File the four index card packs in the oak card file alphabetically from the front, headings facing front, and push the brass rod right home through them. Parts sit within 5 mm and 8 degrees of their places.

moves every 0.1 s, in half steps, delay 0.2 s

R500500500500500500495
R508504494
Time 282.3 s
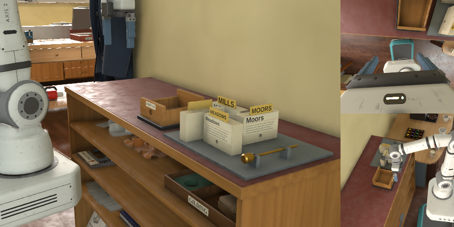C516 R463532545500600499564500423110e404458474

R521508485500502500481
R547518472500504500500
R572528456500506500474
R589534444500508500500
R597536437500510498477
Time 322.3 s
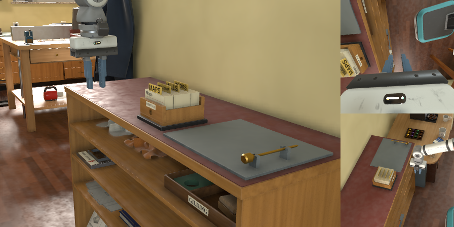C516 R450555504500600500414500449023e379464452

hold
hold
hold
hold
R517504489498494490500
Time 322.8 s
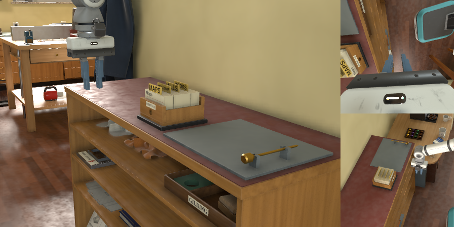C516 R450556504500600500414500449023e379464452

R539510474493488478504
R570518453488476465500
R597524435484466455507
R611526427480458451500
R616526424480454451500
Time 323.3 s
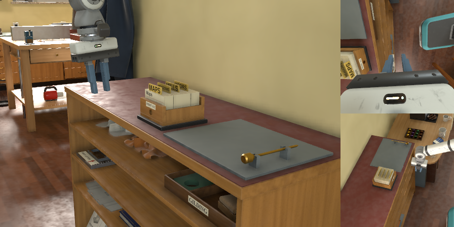C516 R458558499515599496420509441026e379464451

R616526424480450455500
R614526424480448459505
R613528426480448465500
R611528429482446469503
R611528429483446473500
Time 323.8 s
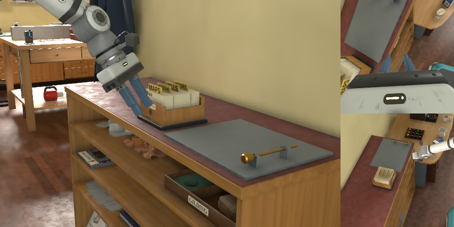C516 R487565479554584495459522412035e385465447

R609526429485444477500
R605526433487444479500
R603524435489444481505
R597522437487446483500
R587522442487448485500
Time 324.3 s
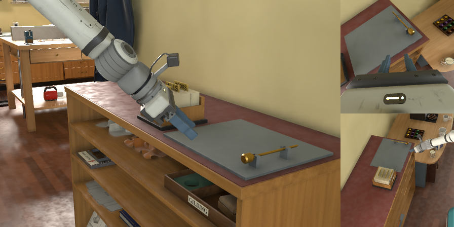C516 R518574460570569520516512402043e407475437

R566516455491460486500
R543512470494474490500
R519504485496488494500
hold
R500498500500500500500
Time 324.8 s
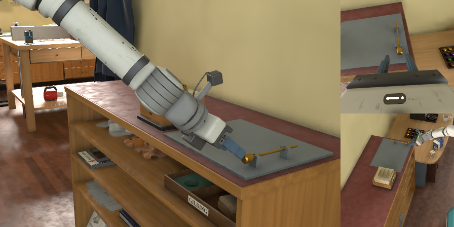C516 R535579448566564539551500414043e421486428

hold
hold
R500500500
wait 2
R508506504500500500497
R516514507500500500493
R525520513
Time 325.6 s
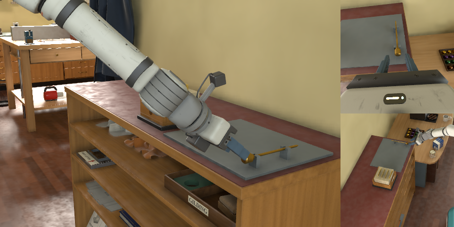C516 R535579448566564539551500414043e421486428

R527520515
R523520513
R518516509500498500500
R512508505
R504502502500500500497
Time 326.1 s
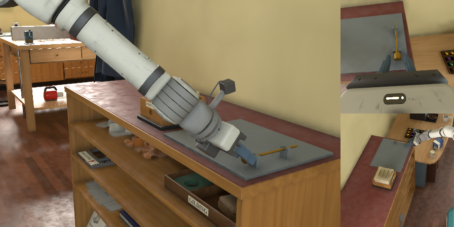C516 R541584451566564539551500414036e426491429

hold
hold
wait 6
R498500498500500500467
hold
hold
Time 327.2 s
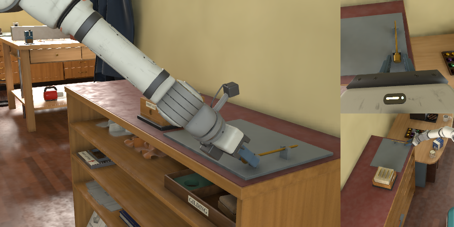C516 R542585452566564540552500414033e427493430

hold
hold
hold
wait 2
R500492500
R502480500
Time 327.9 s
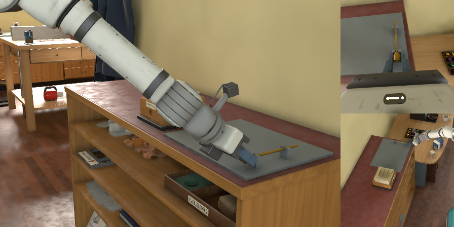C516 R542585451566564539552500414021e427493430

R485474511
R455480528
R424488546
R405494557
R397500563
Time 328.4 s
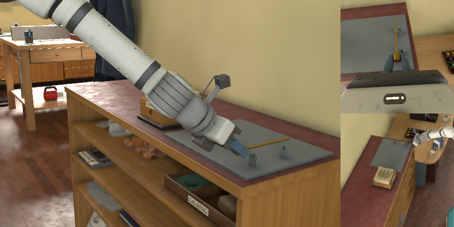C516 R534580457566564539551500414021e421486432

R393502565
R393504565
R393502563
R393502565
R393502565
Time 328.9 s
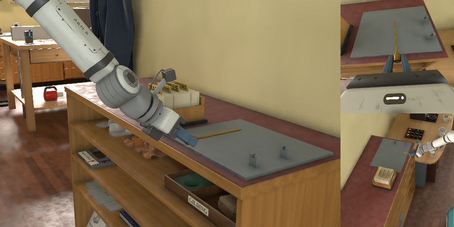C516 R509581472566564539551499414021e408476439

R393502565
R395502563
R395502565
R395502565
R397504567
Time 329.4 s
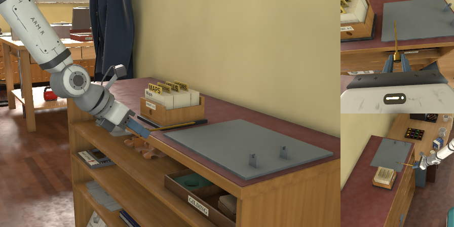C516 R481581489566564539552499414021e393468446

R403504571
R418502574
R438504579
R455504572
R471504555502500502500
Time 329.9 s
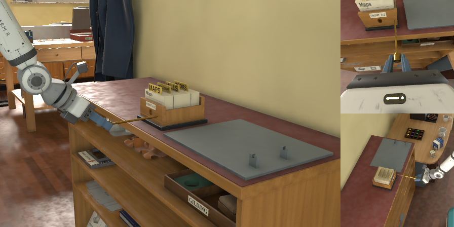C516 R455582510566564539552499414021e379465455

R482500533
R493498514
hold
hold
hold
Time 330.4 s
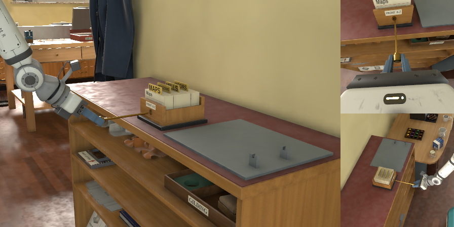C516 R451583518565564540552500414021e378465459

hold
R502498502
R504498506
R506498508
R506500508
R508500506
R510498506
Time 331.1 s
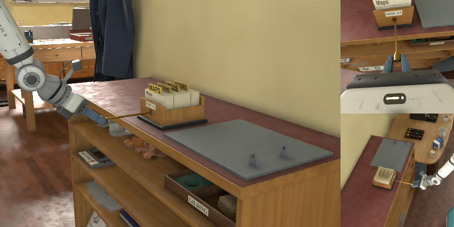C516 R452582519565564540552500414021e378466460

R510498506
R506498504
R502500502
hold
hold
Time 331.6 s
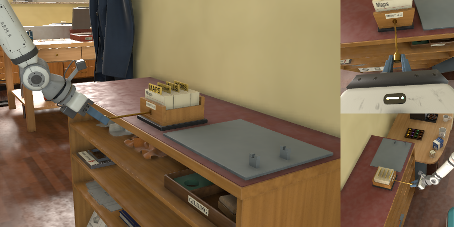C516 R454582520565564540552500414021e380466461

R512500509500500498500
R529500519
R543500528
R550498532
R556498535
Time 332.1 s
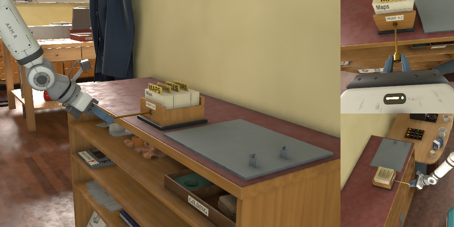C516 R460583524566564539552500414021e383468463

R558500535
R560498535
R558498535
R550498532
R539498526
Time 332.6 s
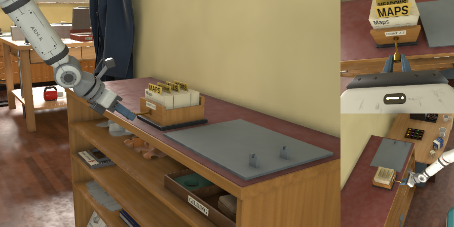C516 R475583533566564539552500414021e391474469

R529496517
R521498513
R516498509
R514498509
hold
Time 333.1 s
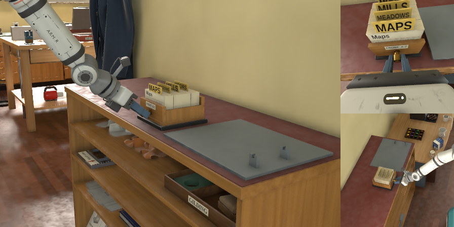C516 R483583538566564539551500414021e395478471

hold
hold
R502498502502502500523
hold
R502498500500500498500
hold
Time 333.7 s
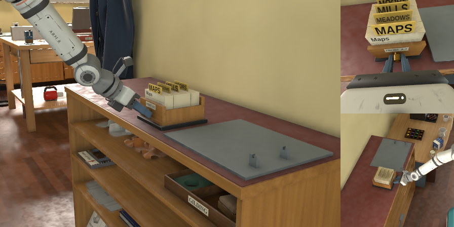C516 R483583538566564539551500414022e396478472

hold
R498498500
R490492496
R482484491
R473468483
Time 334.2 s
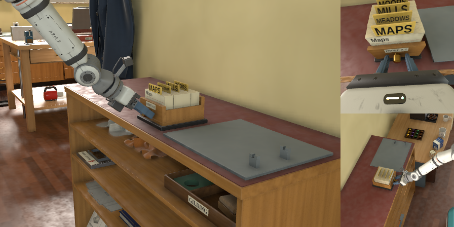C516 R484583538566564539551500414044e396478472

R467452480
R465432478
R467422480
R477436485
R486460491
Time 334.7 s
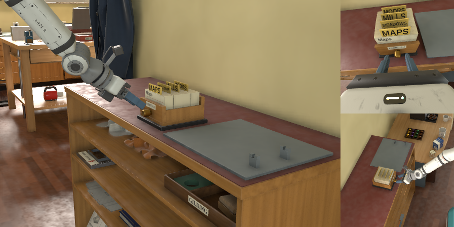C516 R476570534567564539551500414044e384469463

R494484496
hold
R500498500
hold
hold
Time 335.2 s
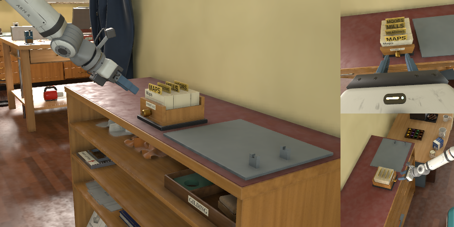C516 R473563532566564539551500414044e381466459

hold
hold
hold
hold
hold
